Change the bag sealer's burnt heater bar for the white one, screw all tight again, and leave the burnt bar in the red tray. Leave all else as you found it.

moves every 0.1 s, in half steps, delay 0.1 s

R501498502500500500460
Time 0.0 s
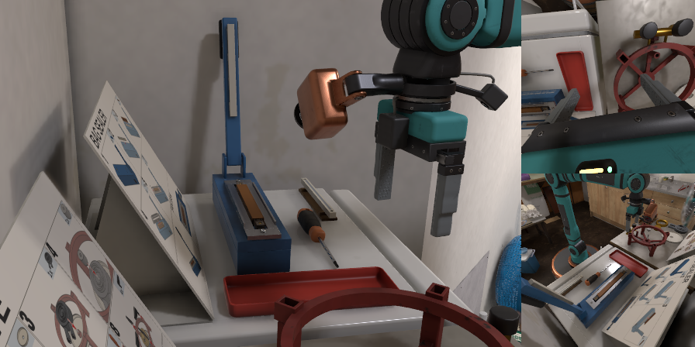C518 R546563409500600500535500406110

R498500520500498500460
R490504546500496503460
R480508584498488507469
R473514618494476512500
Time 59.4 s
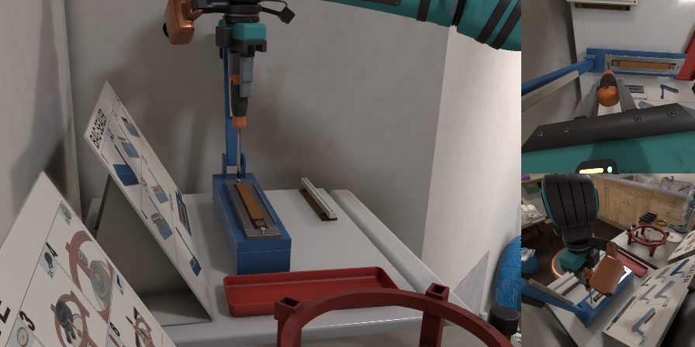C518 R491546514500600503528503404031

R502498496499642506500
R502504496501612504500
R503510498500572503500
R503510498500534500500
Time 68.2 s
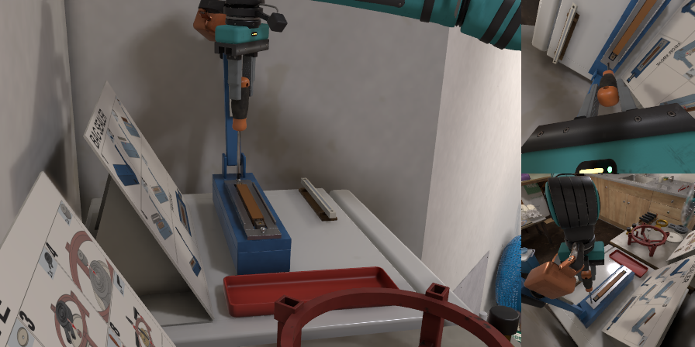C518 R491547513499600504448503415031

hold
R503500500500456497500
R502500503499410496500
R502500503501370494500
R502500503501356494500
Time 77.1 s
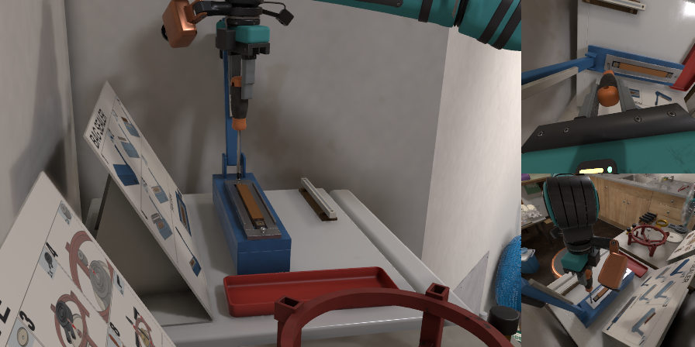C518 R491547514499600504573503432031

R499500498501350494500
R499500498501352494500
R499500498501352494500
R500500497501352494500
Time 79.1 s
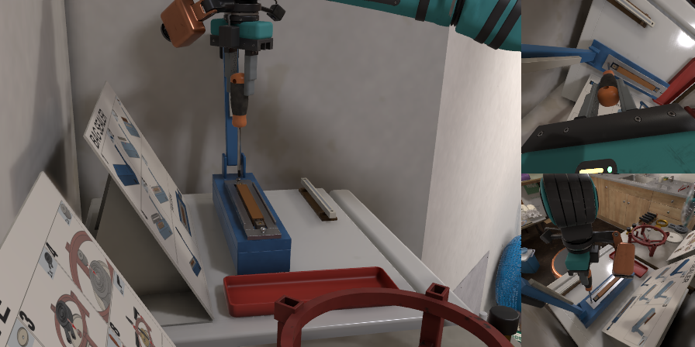C518 R491545514500600503567502426031

R506496495501648507500
R506496495499646506500
R505496496499646506500
R503500498499634506500
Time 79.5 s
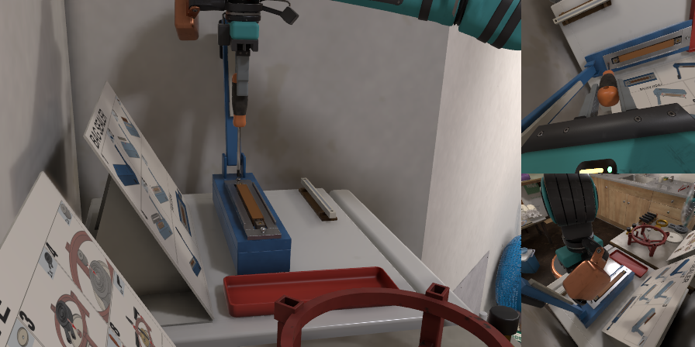C518 R491545514499600503491503400031

R502506496500600503500
R502510496501560502500
R503508498
hold
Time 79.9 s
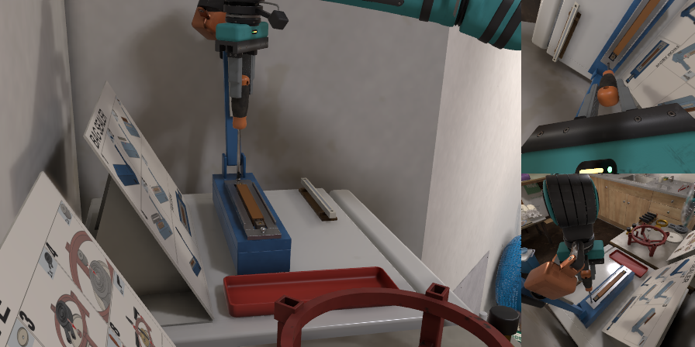C518 R491547514499600504449503414031

R504500499500502500500
hold
hold
R503500500500456497500
R503500500502410496500
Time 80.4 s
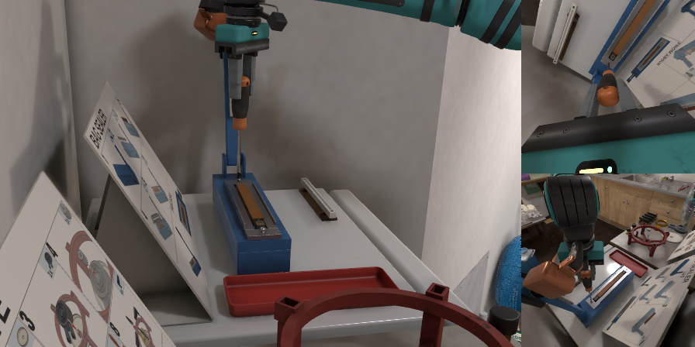C518 R491547514499600504448503415031

R501500502501372494500
R501500502501358494500
R501500502501356494500
R501500502501354494500
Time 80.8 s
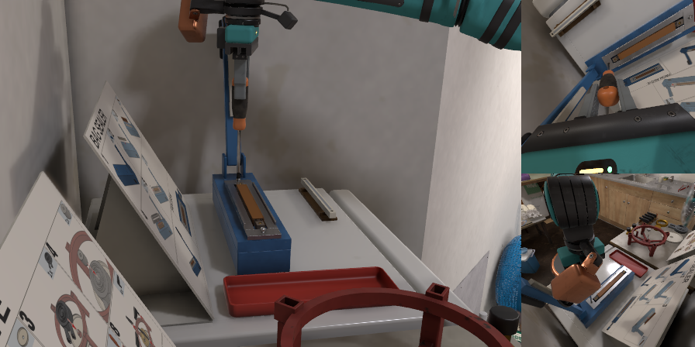C518 R491547514499600504510504401031

R501500502501354494500
R500500500501354494500
R498500501501354494500
R499500498501352494500
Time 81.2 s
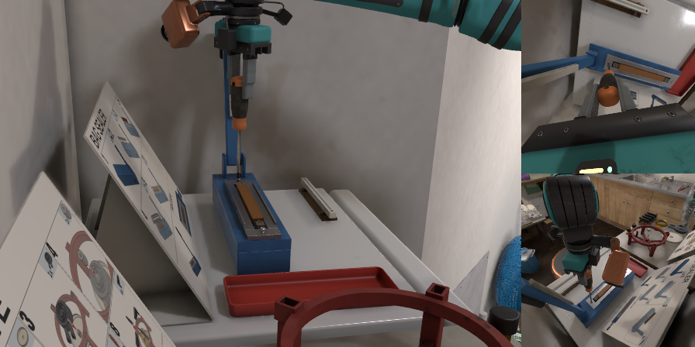C518 R491547514499600504579503438031

R499500498501352494500
R500500497502350493500
R499500496502354493500
R500500497501390494500
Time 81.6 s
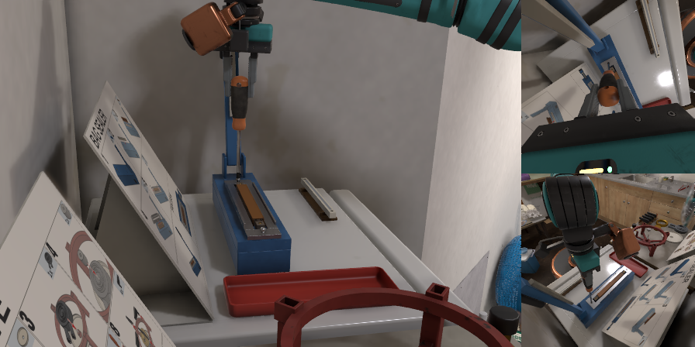C518 R490547514499600504599501515031

hold
R502500499499474498500
hold
hold
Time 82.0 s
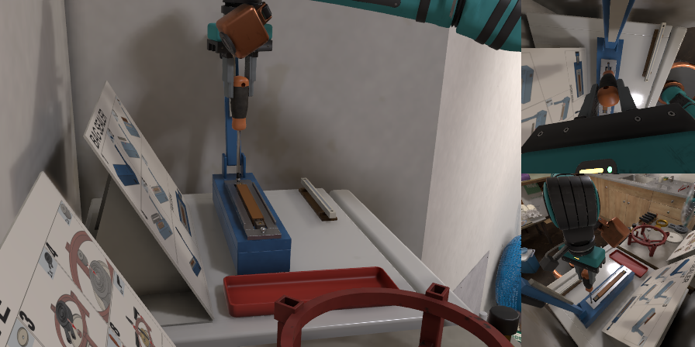C518 R490547514499600503587499550031

hold
R503484498500500500508
R504470499499504498500
R513460500496528498500
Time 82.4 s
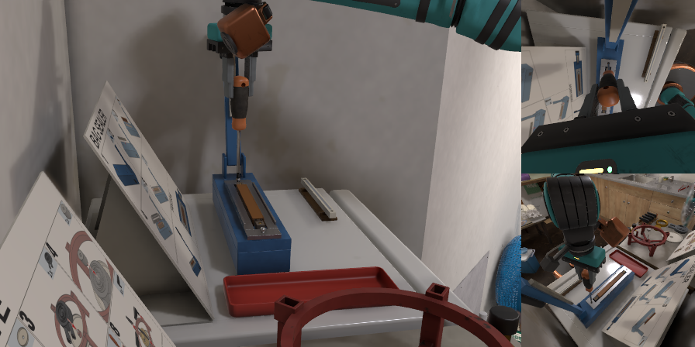C518 R490546514499600503586499550031

R525462503490560497500
R541474506483594498500
R555484508479616499500
R569494507476626501500
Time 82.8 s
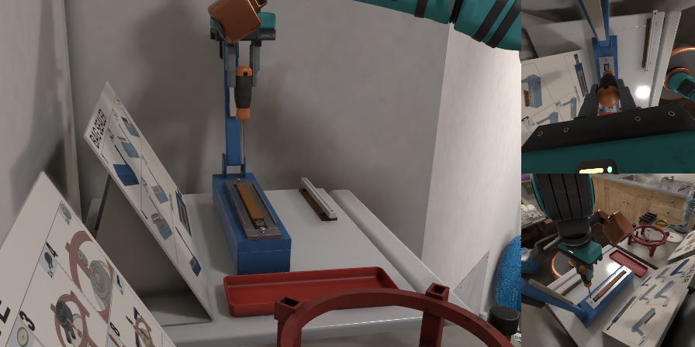C518 R493541515501600498598500519032

R578500505475626504500
R584506497477624510500
R588508492480622513500
R590510482482620516500
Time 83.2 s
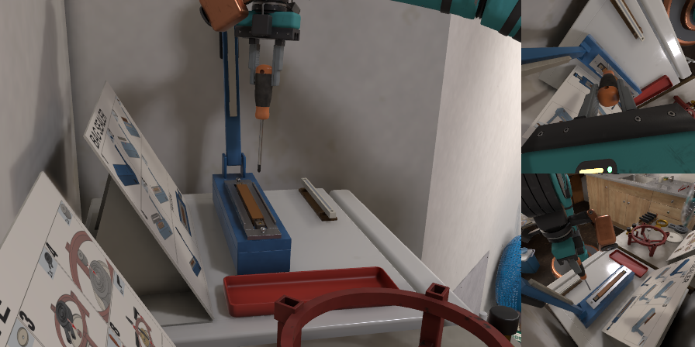C518 R505542516493599486588500452032

R591512474486618518500
R588516464488618520500
R587518455492616522500
R582522446494614522500
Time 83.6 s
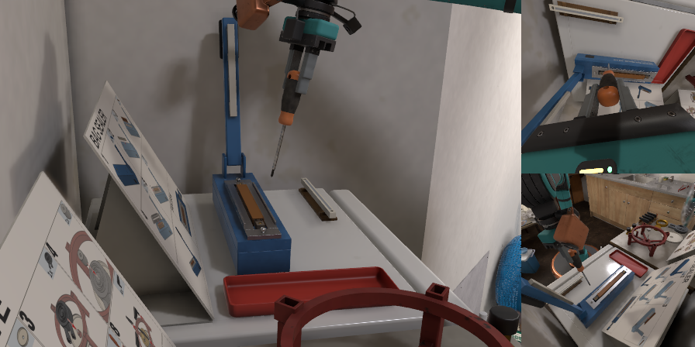C518 R519545512474596489539500408032

R576522441500612523500
R565524437502608522500
R555524434503602520500
R545528434505598519500
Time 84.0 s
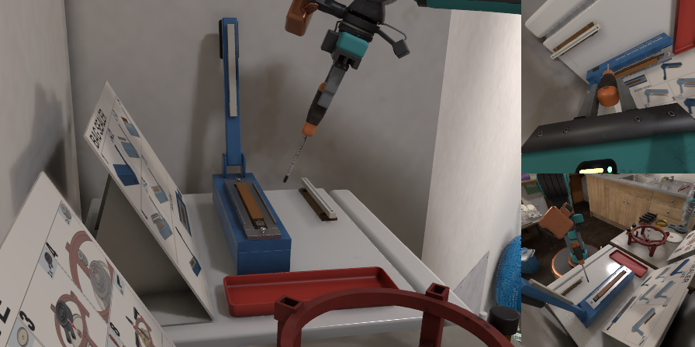C518 R530549502462592509478501402032

R535530434508594517500
R525532435510592515500
R516538436511594514500
R509544437513594513500
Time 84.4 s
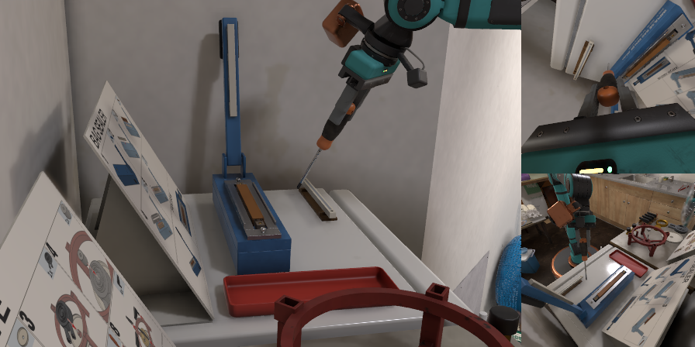C518 R536554492464587533432501426032

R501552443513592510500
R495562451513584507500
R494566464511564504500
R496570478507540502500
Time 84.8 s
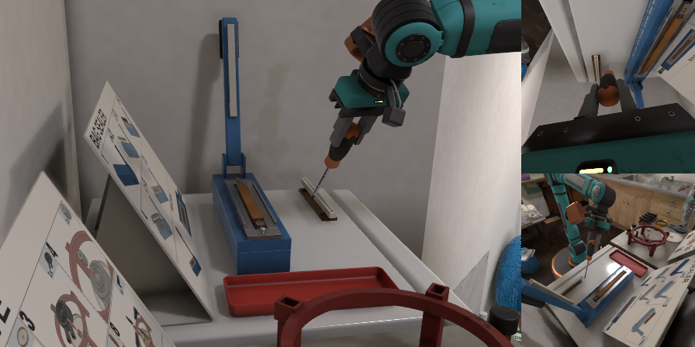C518 R536563483481582554406500467032

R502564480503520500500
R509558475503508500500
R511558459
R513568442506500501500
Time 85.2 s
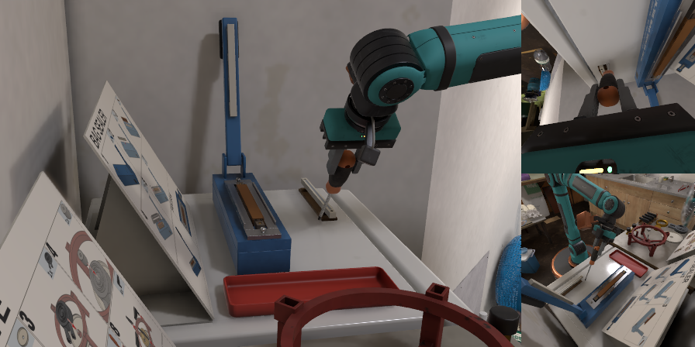C518 R536573479488580558402500479032

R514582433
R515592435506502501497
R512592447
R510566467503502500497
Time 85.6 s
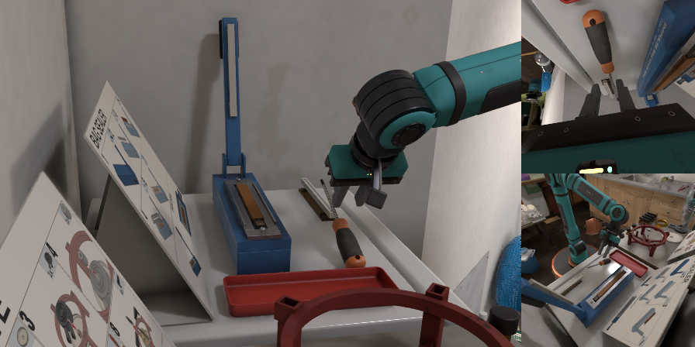C518 R538586469487578561402500480026

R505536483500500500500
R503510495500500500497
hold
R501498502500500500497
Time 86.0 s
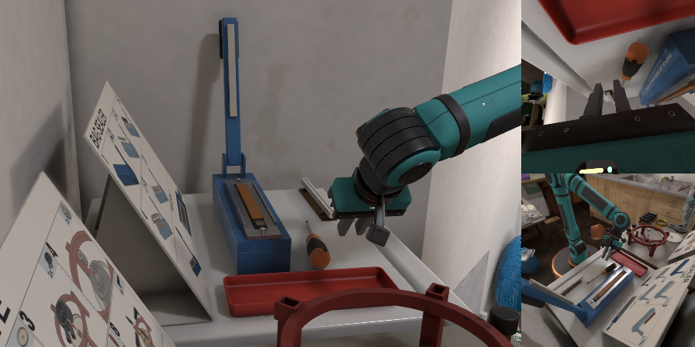C518 R538593466488578562402500480020

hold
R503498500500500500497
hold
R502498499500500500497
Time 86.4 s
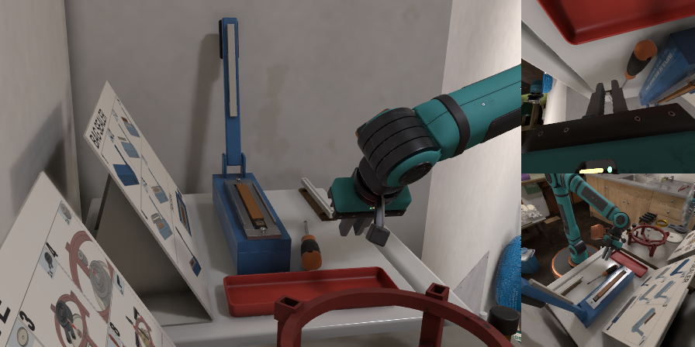C518 R538593466488578562402500480014

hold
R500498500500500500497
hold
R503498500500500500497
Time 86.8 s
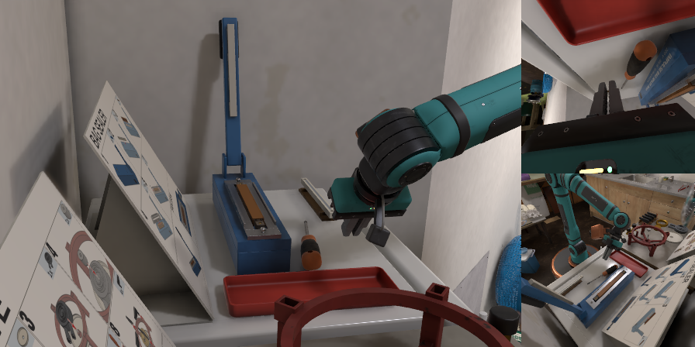C518 R538593466488578562402500480006

R497498500500502500538
R486498498498504501500
R461500495496506501500
R434502491494510499500
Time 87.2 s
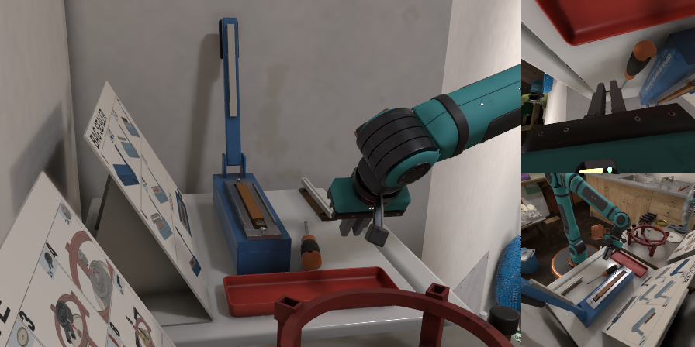C518 R537593466488578561402500481032

R423502489493512498500
R431502490493512498500
R452500494494510499500
R472498497
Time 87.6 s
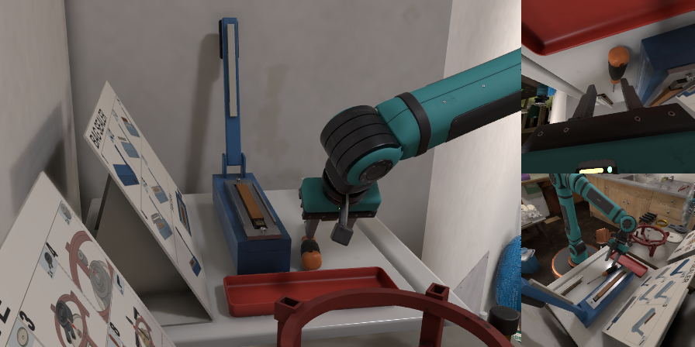C518 R526594464493580559401501488044

R486498498
hold
hold
hold
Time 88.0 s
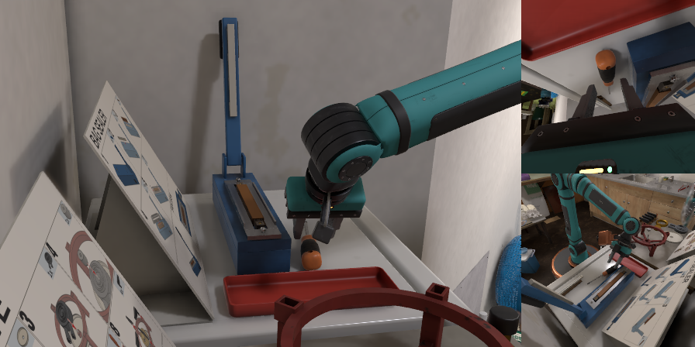C518 R523594464494581558401500489044

hold
hold
R501498502
R500500503
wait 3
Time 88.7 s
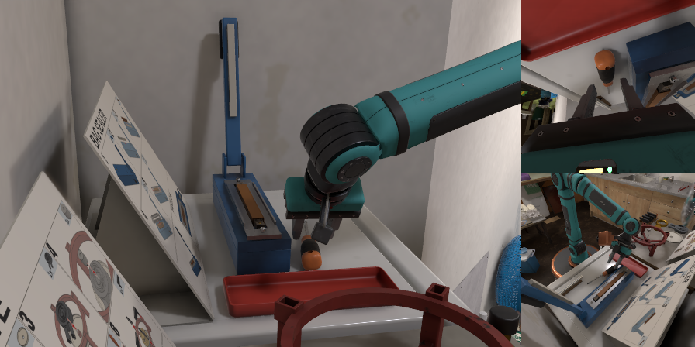C518 R523594464494581558401500489044

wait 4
R502514509
R501530514
R501546514
R502550509
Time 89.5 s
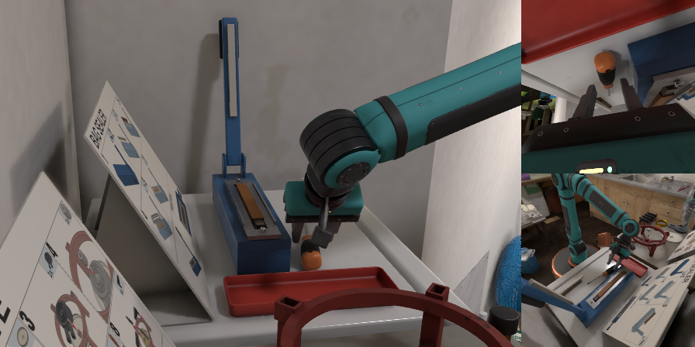C518 R523598466494581558401500489044

R502542503
R501530502
R501516502
hold
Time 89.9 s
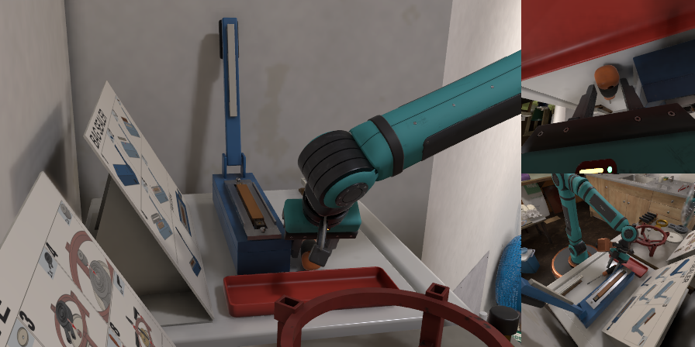C518 R523604466494581559401500489044

hold
hold
hold
R502498499500500500496
hold
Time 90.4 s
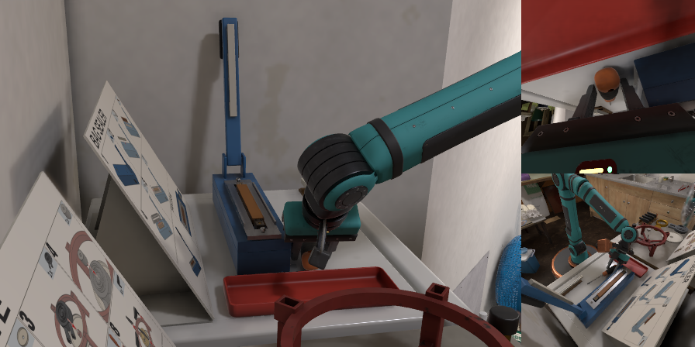C518 R523605467494581558401500489040

R502498499500500500496
hold
R503496500500500500496
hold
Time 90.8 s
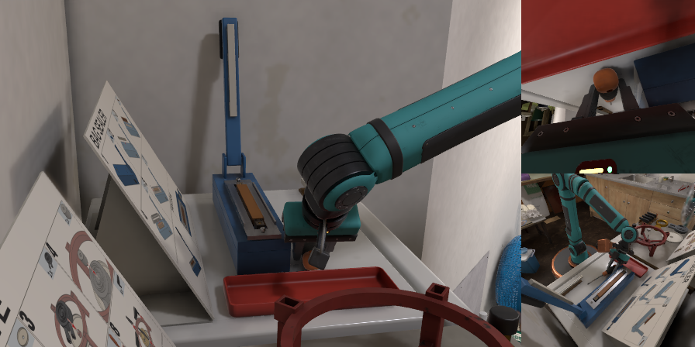C518 R523605466494581558401500489035

R503496500500500500496
hold
R502498499500500500496
hold
R502498499500500500505
hold
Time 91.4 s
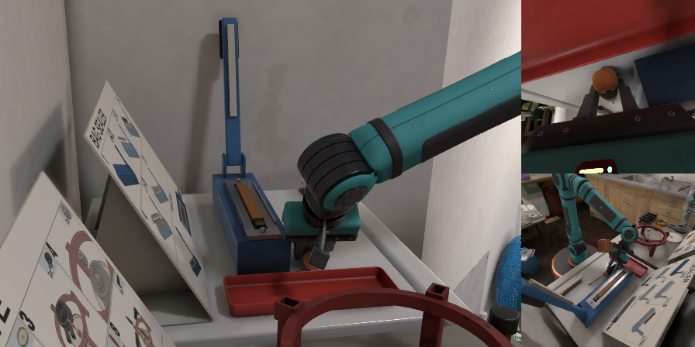C518 R523605466494581559401501490034

hold
R503490500
R508482501
R528474501500496503500
R550470502501490502500
R567480501501486502500
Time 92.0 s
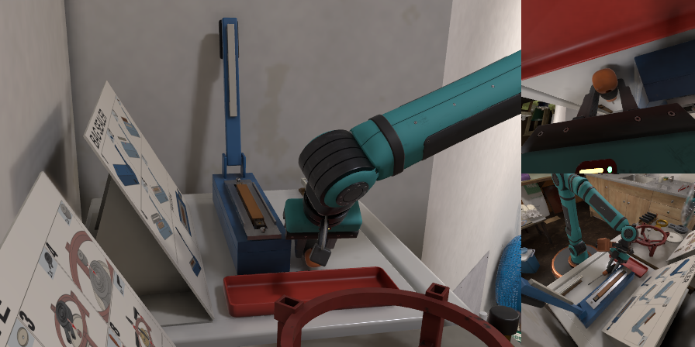C518 R524602466493581558401500489034

R572494502500486500500
R561510500500490500500
R546518500500492500500
R526520500
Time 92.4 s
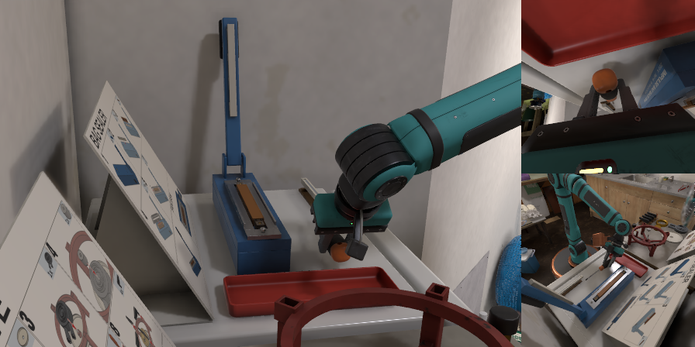C518 R535602467489581558402500482034

R514516502
hold
hold
hold
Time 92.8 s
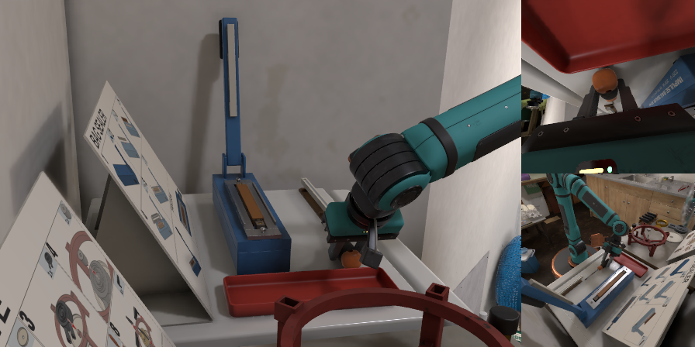C518 R537604467488581558402500480034

hold
R502498499500500500512
hold
hold
hold
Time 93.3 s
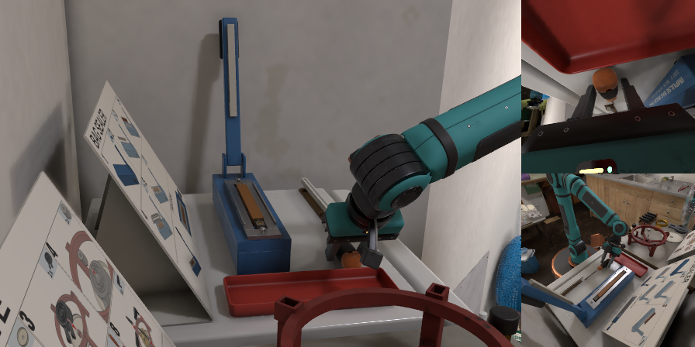C518 R537605467488581558402500480046

R501492502
R501480502
R501460502
R503438500
R487414503
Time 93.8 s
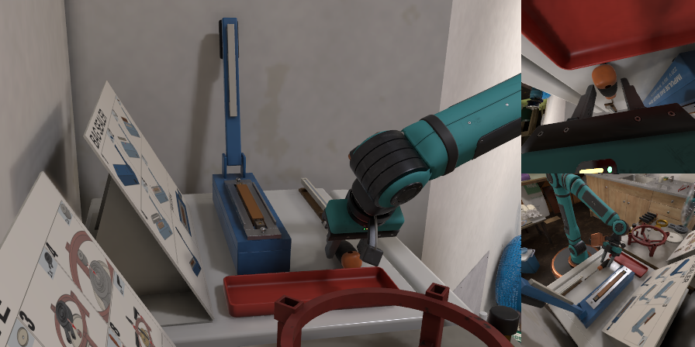C518 R537601467488581558402500480046

R458394508
R420388514497500500500
R384400520
R359424524497500500500
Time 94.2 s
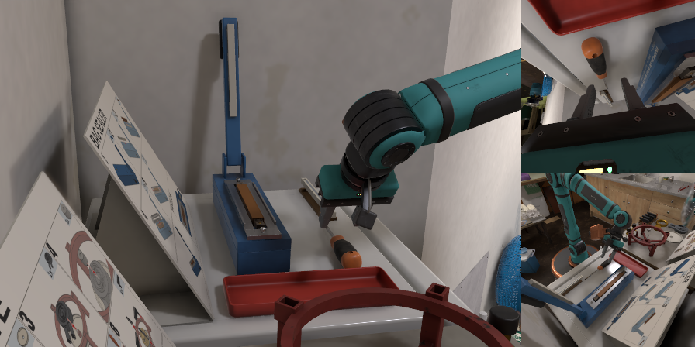C518 R530585468488581557402500480046

R346448527497500500500
R357470525
R385490522498500501500
R426502515498500501500
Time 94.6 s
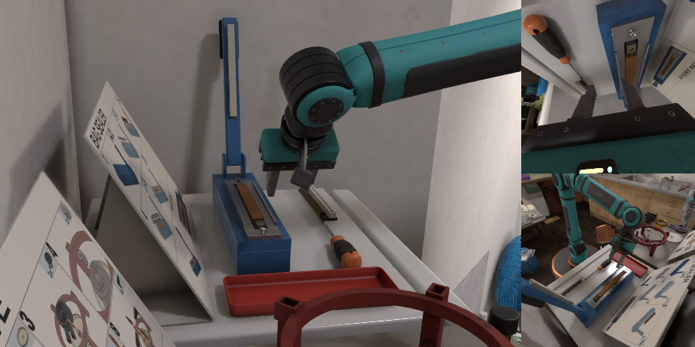C518 R506577472489583555402501480046

R459510509
R482510504
R493506501
hold
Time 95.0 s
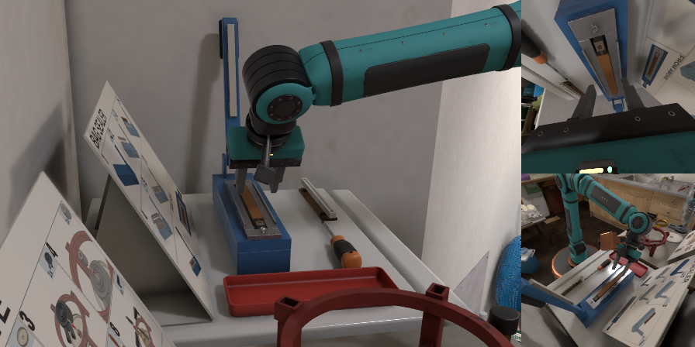C518 R499579473489583555402500480046

hold
hold
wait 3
R502512506500500500478
R501526512
